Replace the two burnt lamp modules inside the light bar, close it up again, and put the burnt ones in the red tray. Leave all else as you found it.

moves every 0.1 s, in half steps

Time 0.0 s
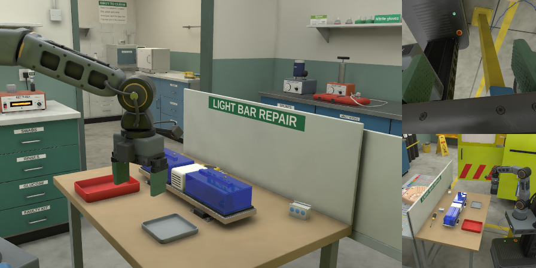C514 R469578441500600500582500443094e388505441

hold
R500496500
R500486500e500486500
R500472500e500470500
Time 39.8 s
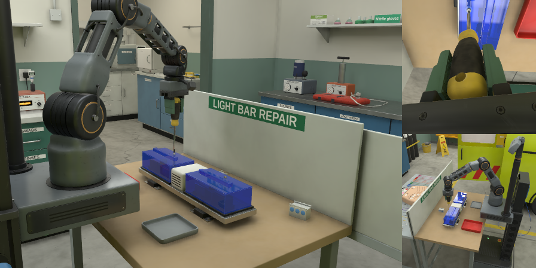C514 R478565592500600500433500426033e443481523

R501508498500456500500
R500504500500408500500
R500504500500386500500
R500504500500380500500
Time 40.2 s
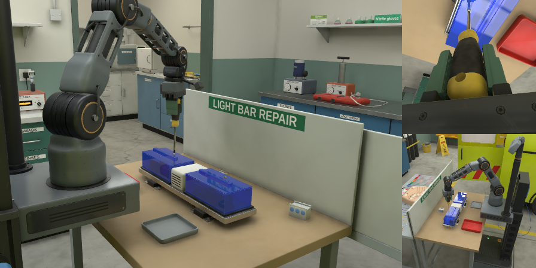C514 R478566592500600500479500402033e443481524

R500504500500380500500
R500504500500380500500
R500504500500380500500
R500504500500380500500
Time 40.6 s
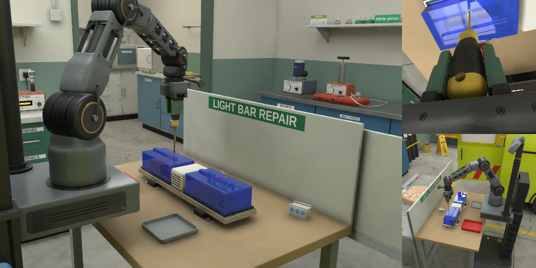C514 R478566592500600500562500421033e443481524

R500504500500380500500
R500504500500380500500
R500504500500380500500
R500504500500378500500
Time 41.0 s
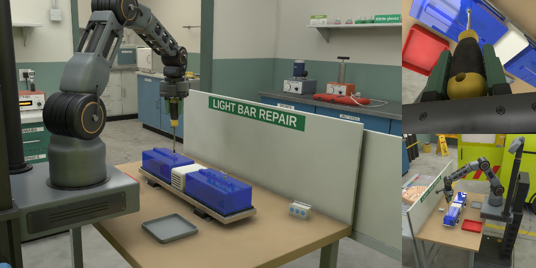C514 R478566592500600500600500496033e443481524

R500504500500378500500
R500504500500380500500
R500504500500380500500
R500504500500380500500
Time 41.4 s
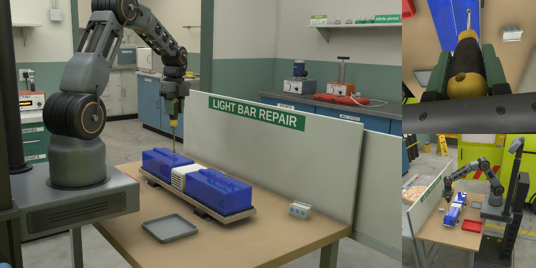C514 R478566592500600500567500574033e443481524

R500504500500380500500
R500504500500380500500
R500504500500380500500
R500504500500380500500
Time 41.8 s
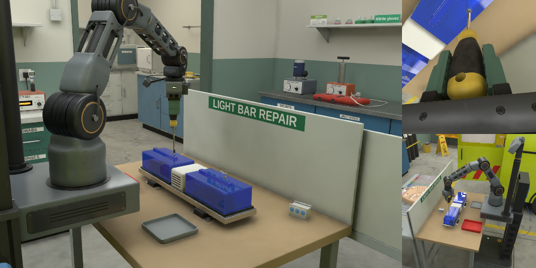C514 R478566592500600500487500599033e443481524

R500504500500380500500
R500504500500386500500
R500504500500426500500
hold
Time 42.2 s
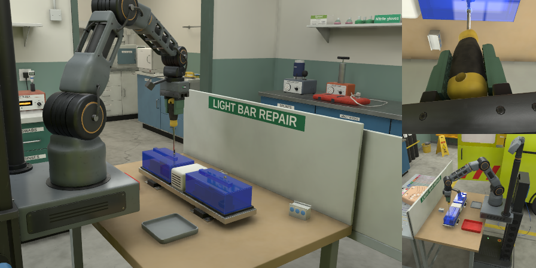C514 R478566592500600500424500564033e443481524

hold
hold
R500498500
R500494500500506500500
R500494500500546500500
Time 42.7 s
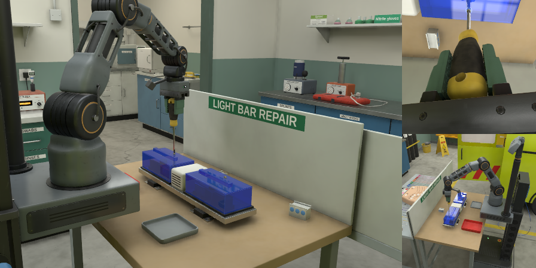C514 R478565592500600500424500564033e443481523

R500496500500592500500
R500498500500614500500
R500498500500618500500
R501500498500618500500
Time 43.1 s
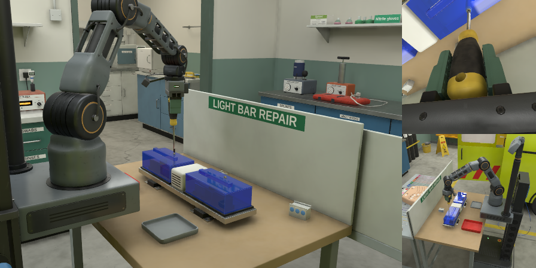C514 R478565592500600500489500599033e442481523

R501500498500618500500
R500500500500618500500
R500498500500618500500
R500498500502618501500
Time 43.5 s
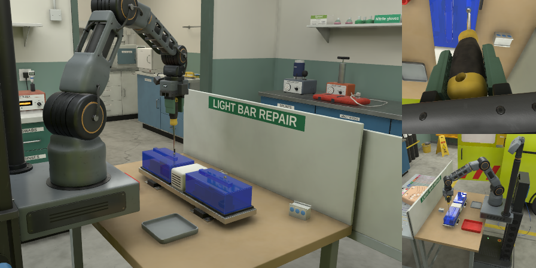C514 R478565592501600500569500573033e442481523

R500500500502618501500
R500500500499618502500
R500500500499618502500
R500500500500618500500
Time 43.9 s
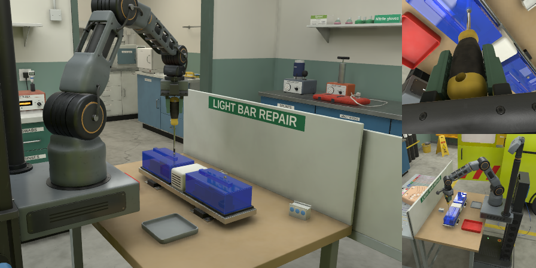C514 R478565593500600500600500495033e443481523

R499500497500618500500
R498498499500618500500
R500498500502618501500
R500498500502618501500
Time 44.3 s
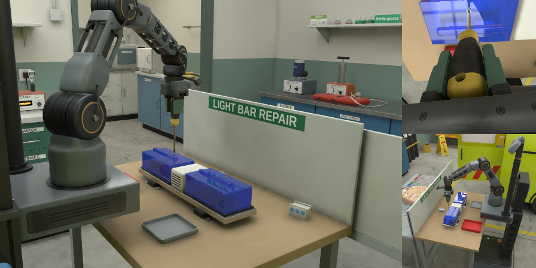C514 R478565592500600500560500420033e442481523

R500500500499618502500
R500500500499618502500
R500500500500618500500
R501500498500618500500
